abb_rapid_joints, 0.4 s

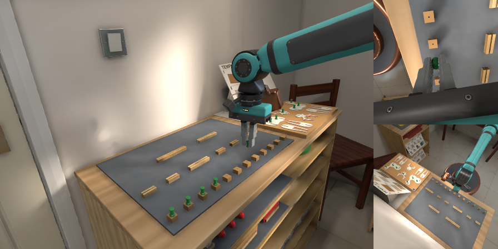R joints -18 -13 120 1 73 87, 491 141 83, -1 1 -100, 94 35 0, 11. Base. Camera 47 574 377, 83 -43 -35, -48 -88 -6
MoveAbsJ [-17.8,-12.5,120.1,0.7,72.6,87.3], vmax, fine, tool0;
g_MoveTo 10.8;
Set_base [0.0,0.0,0.0];

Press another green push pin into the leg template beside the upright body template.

MoveAbsJ [-2.6,-11.2,119.3,-0.1,72.0,72.4], vmax, fine, tool0;
g_MoveTo 0.0;
Set_base [0.1,-0.1,0.0];
